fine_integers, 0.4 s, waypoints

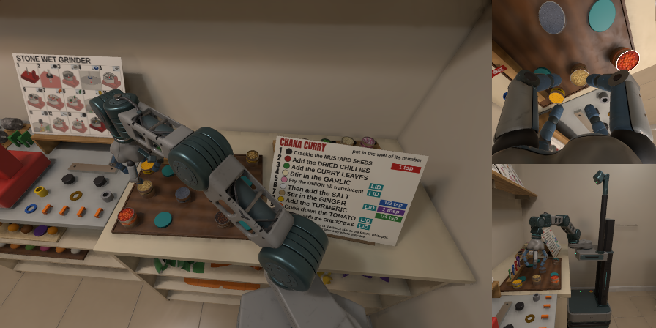R 472 564 1000, 9 12 -99, -27 96 9, 68, tips 0 -44 158, 43 0 157, 0 43 157, -43 0 157. Base. Head 5 48. Camera 18 171 1565, 67 6 -74, 9 -100 0
47246,56433,100043,-4069,30045,1641,6803,0,-4376,15753,4321,0,15723,0,4328,15709,-4338,0,15727,0,0,0,888,8369

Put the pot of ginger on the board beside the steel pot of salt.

46310,57724,93253,-4515,29969,1694,6848,0,-4395,15757,4330,0,15719,0,4304,15702,-4373,0,15734,3,3,1,867,8362
